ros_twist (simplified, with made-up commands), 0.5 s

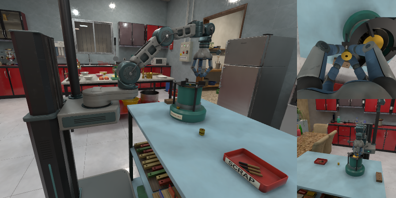R 699 -14 270, 0 0 -100, -89 46 0, 21, tips 0 -20 156, 20 0 157, 0 20 157, -20 0 157. Base. Camera 72 -758 374, 33 90 -29, 94 -34 2

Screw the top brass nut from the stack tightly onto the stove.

twist: {linear: {x: 0.001, y: 0.003, z: -0.053}, angular: {x: 0.01, y: -0.01, z: 0.00}}
gripper: {position: 0.006}
thumb: {thumb_x: 0.000, thumb_y: 0.000, thumb_z: 0.000}
index: {index_x: 0.000, index_y: 0.000, index_z: 0.000}
middle: {middle_x: 0.000, middle_y: 0.000, middle_z: -0.002}
ring: {ring_x: 0.000, ring_y: 0.000, ring_z: 0.000}
cmd_vel: {linear: {x: 0.000, y: 0.000}, angular: {z: 0.000}}
